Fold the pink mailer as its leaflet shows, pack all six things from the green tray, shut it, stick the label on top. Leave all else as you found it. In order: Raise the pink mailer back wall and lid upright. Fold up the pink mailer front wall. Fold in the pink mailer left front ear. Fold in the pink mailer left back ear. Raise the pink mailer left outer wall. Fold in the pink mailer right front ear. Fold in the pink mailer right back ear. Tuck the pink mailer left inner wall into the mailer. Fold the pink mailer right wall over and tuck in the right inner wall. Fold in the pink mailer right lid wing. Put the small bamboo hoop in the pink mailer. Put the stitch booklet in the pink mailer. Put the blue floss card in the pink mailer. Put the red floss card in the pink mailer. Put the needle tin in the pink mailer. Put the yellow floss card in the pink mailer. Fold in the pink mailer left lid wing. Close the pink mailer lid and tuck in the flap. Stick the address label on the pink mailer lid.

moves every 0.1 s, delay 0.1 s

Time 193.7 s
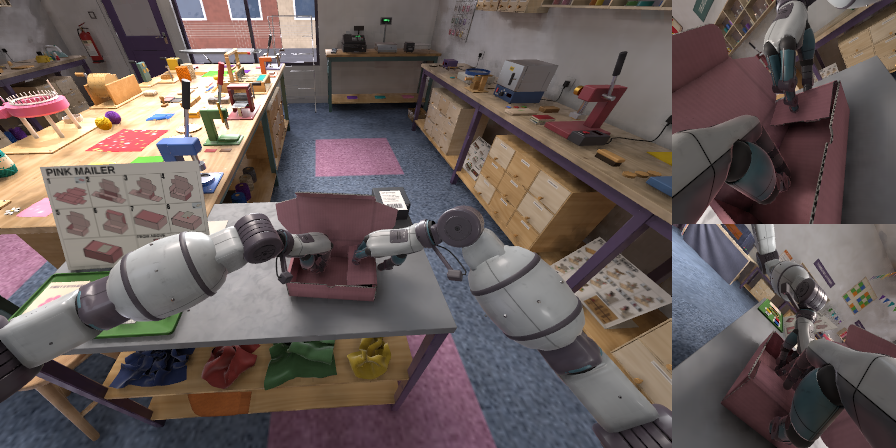C542 R524632360479594528403477506029t521524653i522594655m508554593e623627263 L487644366506599513422513438000t519446651i525435655m509444579e367599284 E500542

R496508504498500483500i500499500
R496506504498500485500
R498504504499500489500i500498500
hold
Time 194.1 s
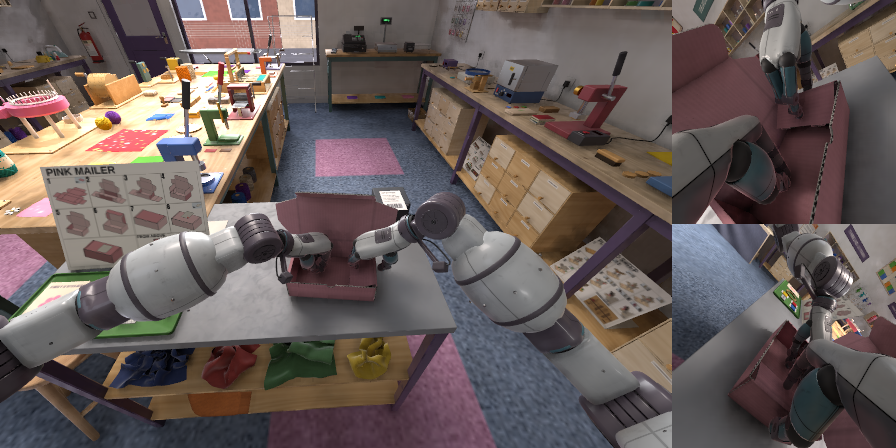C542 R523634360500596526400499506029t521524653i522593655m508554593e621622273 L487644366506599513422513438000t519446651i525435655m509444579e367599284 E500542

Ri500498500
Ri500498500
Ri500497500
R500505505499500496500
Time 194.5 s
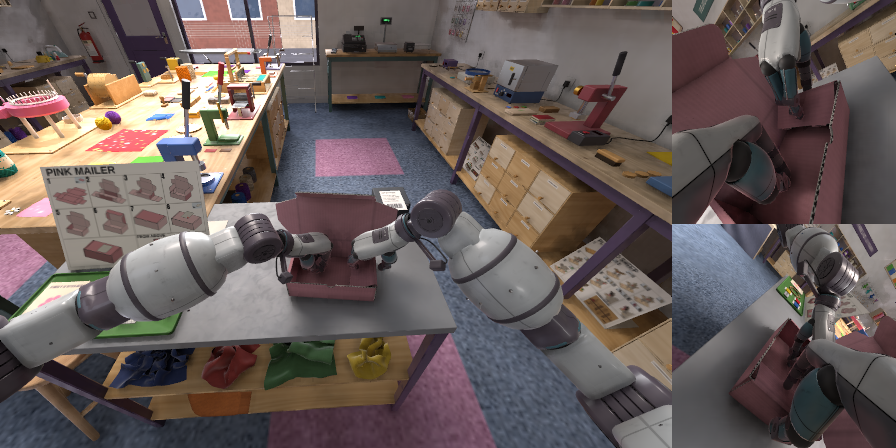C542 R523634360503596526400501506029t521524653i521593655m508554593e621622274 L487644366506599513422513438000t519446651i525435655m509444579e367599284 E500542

R500507505498500490500i500496500
R499507505498500486500
R498508504498500485500
R498508504499500485500
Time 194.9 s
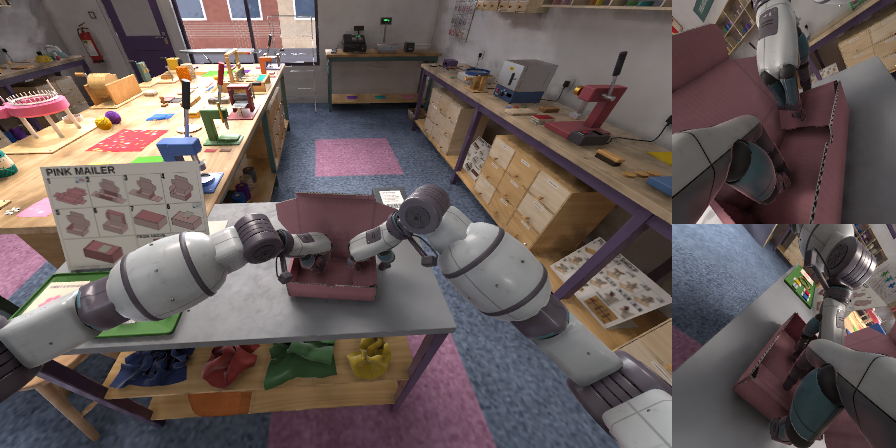C542 R524635360516595525401515506028t521524653i522591655m508554593e619620279 L487644366506599513422513438000t519446651i525435655m509444579e367599284 E500542

R499509504499500486500
R502508504499500494500
R506507504499500506500
R509505503500500514500i500500499
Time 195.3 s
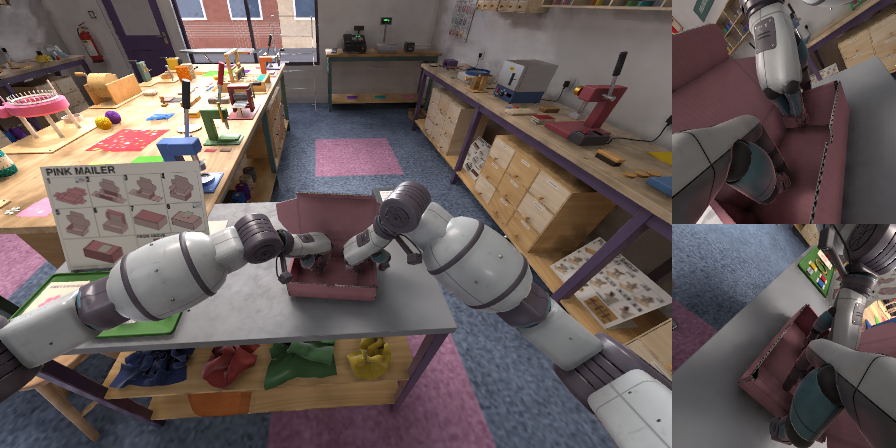C542 R524637360528593524404528506028t521524653i522590655m508554593e616617286 L488644366506599513422513438000t519446651i525435655m509444579e367599284 E500542

R511505503501500517500
R511505503501500517500
R510505503501500517500
R510506503501500517500
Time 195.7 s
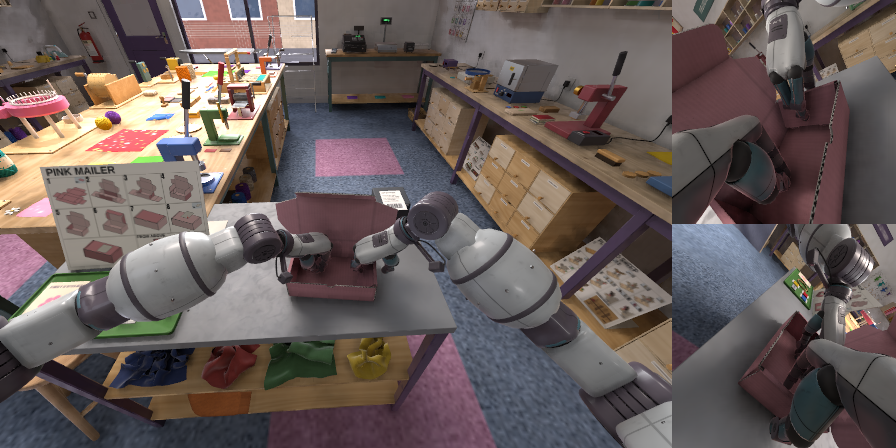C542 R527637360507596526400505506029t521524653i521594654m508554593e622620275 L487644366506599513422513438000t519446651i525435655m509444579e367599284 E500542

R510506504501500517500i500496500
R509506504500500512500i500496500
Ri500495500
Ri501493500
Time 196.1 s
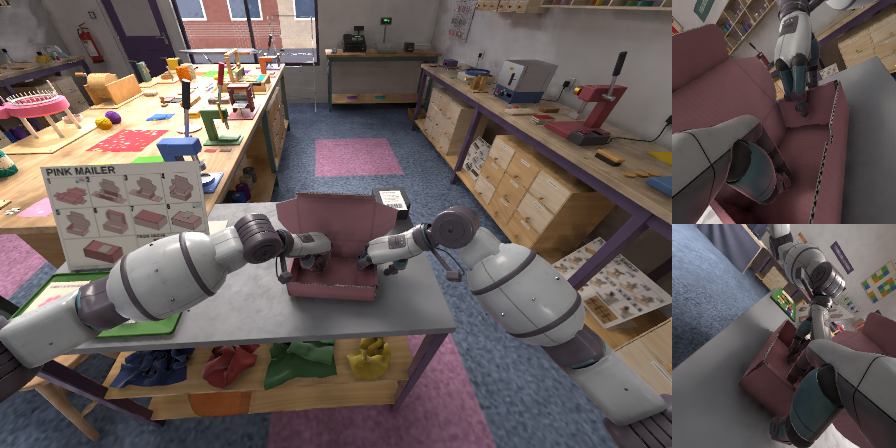C542 R529638360488596527401486506030t521524653i521595655m508554593e626623265 L487644366506599513422513438000t518446651i525435655m509444579e367599284 E500542

hold
Ri500495499
R501505504t500503500i500498499
R499505504t500507500i500499499
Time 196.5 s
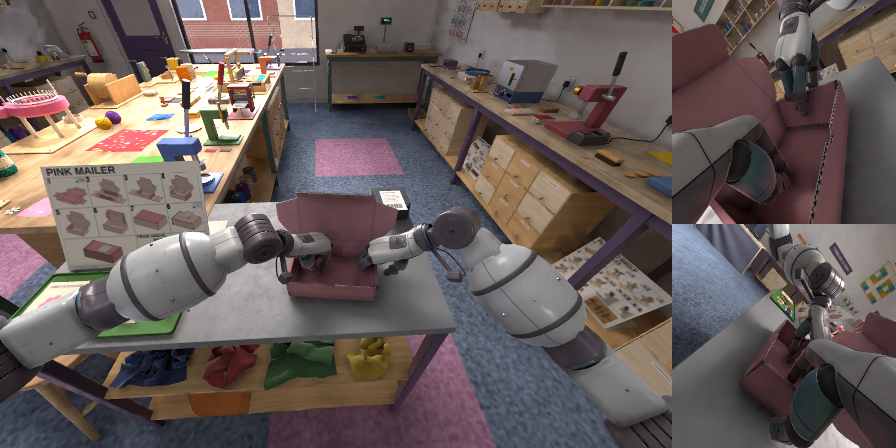C542 R529638360488596527401486505029t521524653i521593655m508554592e626623264 L487644366506599513422513438000t518446651i525435655m509444579e367599284 E500542

R498506504t500510500i500499500
Rt500510500i500500501
Rt500502500i500499500m500501501
Rt500500499i501493499m500501500
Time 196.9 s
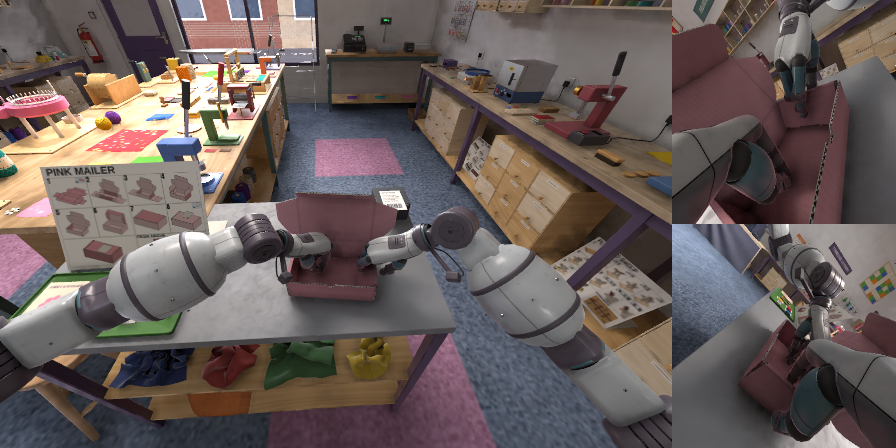C542 R528638360488596527401486506019t522535653i521596655m509554592e626624265 L487644366506599513422513438000t518446651i525435655m509444579e367599284 E500542

Ri501493499m500501499
Rt500502499i501492499m500500499
Rm500500499
R501504504500500500500t500502500
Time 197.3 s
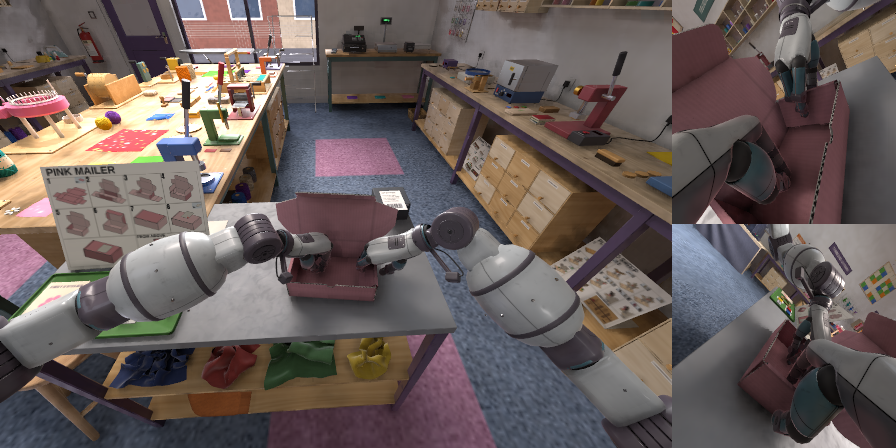C542 R528638360488596527401486506018t522534652i522592654m509554589e626624264 L487644366506599513422513438000t518446651i525435655m509444579e367599284 E500542

hold
R501504503
R500504503i501495500m500500499
hold
R500503504t500501500i501495500
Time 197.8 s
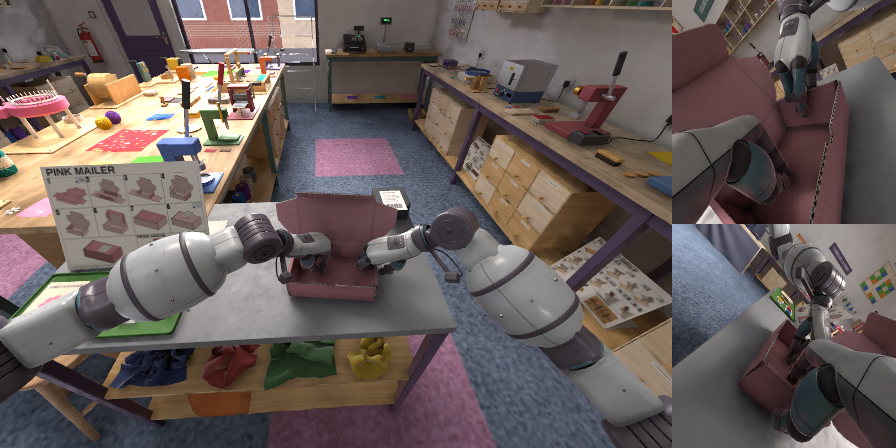C542 R528639360488595527401486506016t522536652i522590654m509554588e626624264 L487644366506599513422513438000t518446651i525435655m509444579e367599284 E500542

Rt500502500i500495499
R501502503t500503500i500494499
R501501503t500504499i501493499
R501500503t500504499i501492499
